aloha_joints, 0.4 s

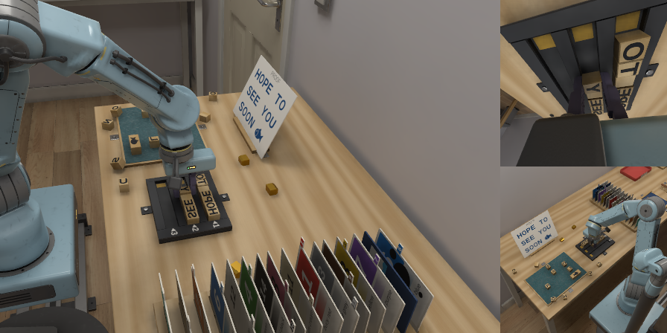R joints 61 26 65 128 -50 54 -76, 419 -61 18, 0 -4 -100, 100 1 0, 23. Torso joints 373. Camera 302 -829 632, 27 77 -58, 95 -30 5
[1.062, 0.446, 1.137, 2.240, -0.881, 0.943, -1.330, 0.32, 0.373]

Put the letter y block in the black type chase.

[1.066, 0.443, 1.142, 2.239, -0.877, 0.947, -1.335, 0.53, 0.373]
